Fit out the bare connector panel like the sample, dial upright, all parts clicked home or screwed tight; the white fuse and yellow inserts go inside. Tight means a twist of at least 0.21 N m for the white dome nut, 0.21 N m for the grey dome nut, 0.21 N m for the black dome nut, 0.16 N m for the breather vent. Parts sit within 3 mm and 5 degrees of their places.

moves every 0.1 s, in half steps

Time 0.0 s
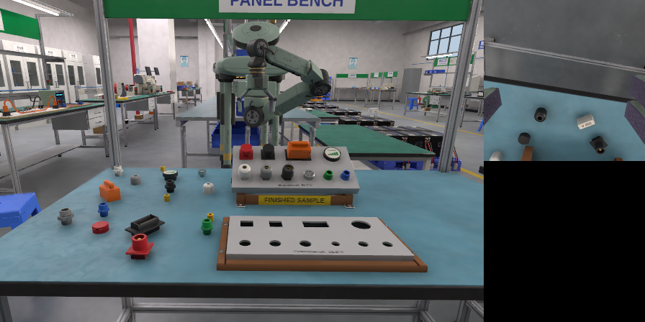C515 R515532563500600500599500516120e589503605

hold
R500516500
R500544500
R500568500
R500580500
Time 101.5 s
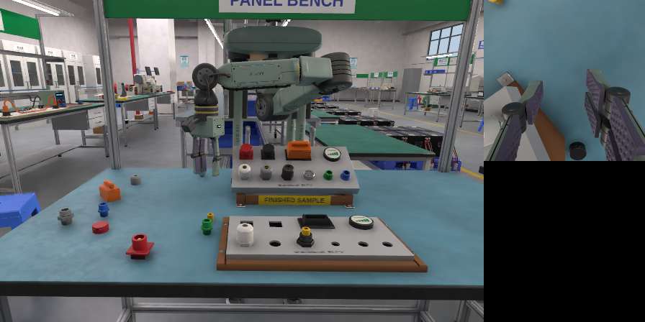C515 R475561457500600499416501555045e565496473

R450506593503468500500e465508483
R459508593503466500500e462494489
R464508599500466500500e464502488
R474508601500466500500e468516483
R481512603501466501500e465504489
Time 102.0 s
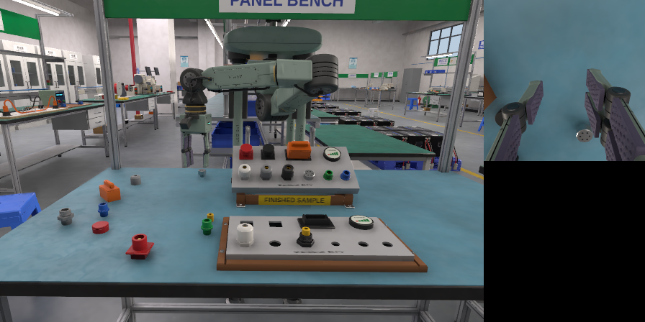C515 R465563481500600499404501529045e555497469

R490514603501466501500
R498516600503468500500e466498493
R504520589503470500500e468522486
R507524578503474500500e471516489
R507522551501484501500e480504497
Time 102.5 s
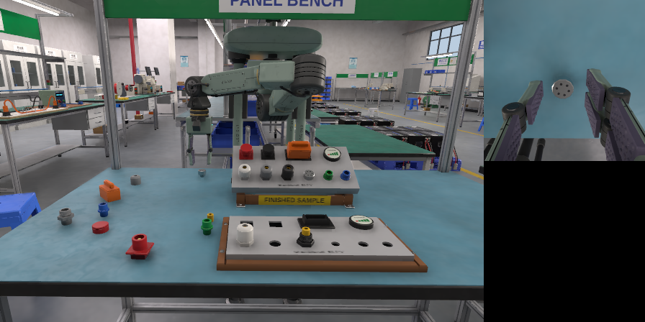C515 R465568508500600500400500500045e545498467

R503518527500492500500
R502512511
hold
hold
R500500500
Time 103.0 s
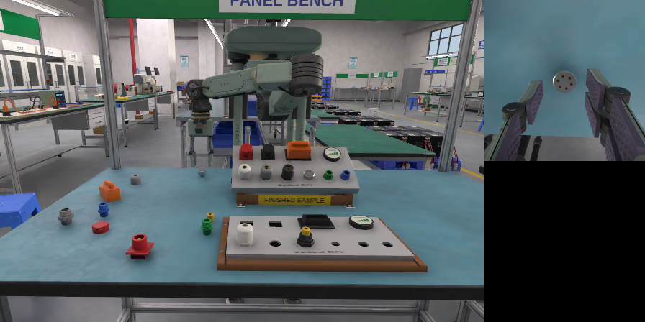C515 R465570510500600500400500497045e544498467

R500504500
R500516500500502500500
R497530500
R497532500
R500526500
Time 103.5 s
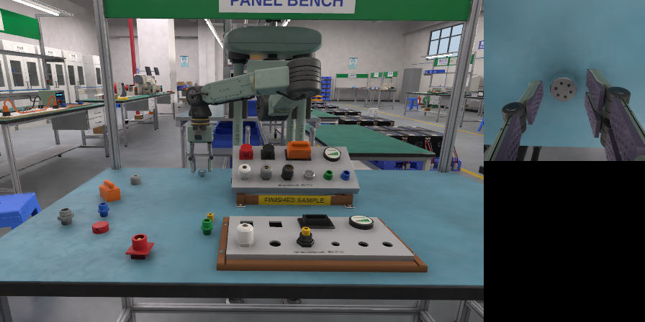C515 R465576510500600500400500498045e542500466

R500514500
R500504500
hold
R500500500500500500460
R500500500500500500460
R500500500500500500460
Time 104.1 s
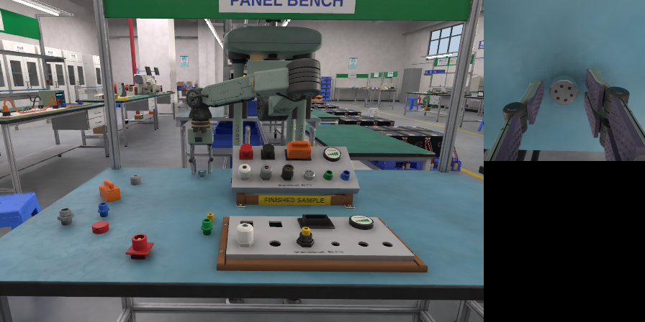C515 R465578510500600500400500498041e542500465

R500500500500500500460
hold
hold
hold
hold
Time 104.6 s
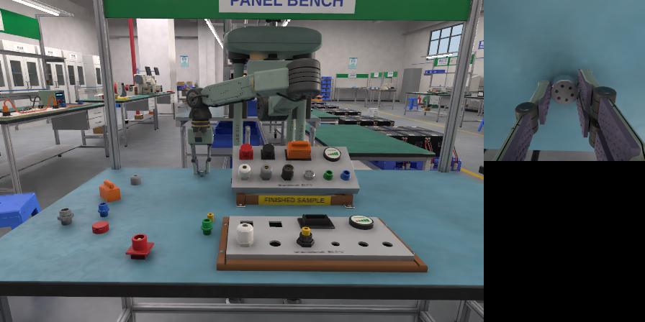C515 R465578510500600500400500498027e542500465

hold
hold
R500476492500496500500
R502454479500488500500
R509446448500476500500
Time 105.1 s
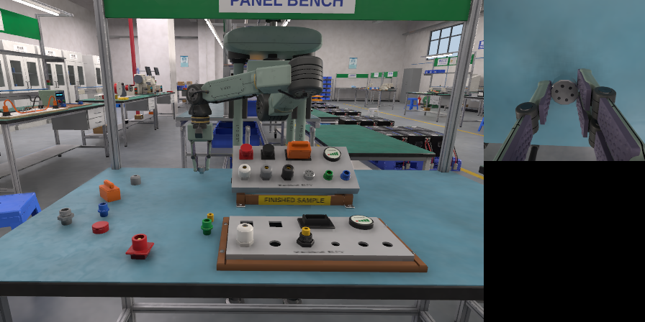C515 R465574509500600500400500496027e544498466

R513450417500466500500e560490515
R516458400501462499500
R519466397500464500500
R523472393500462500500
R529476393499462499500
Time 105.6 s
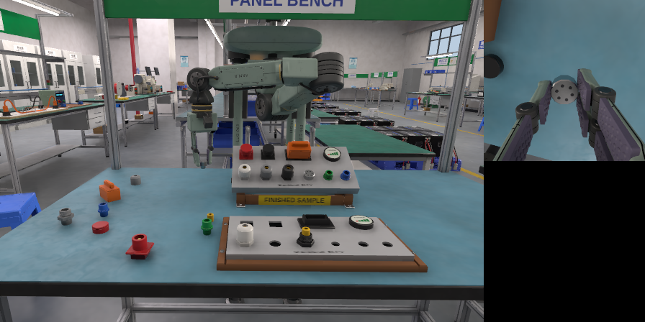C515 R470562483500600501408500462027e560496471

R532480393499462499500
R536482395497462500500e533500515
R542482395497462500500e532502514
R544484395499462499500
R547486401499462499500
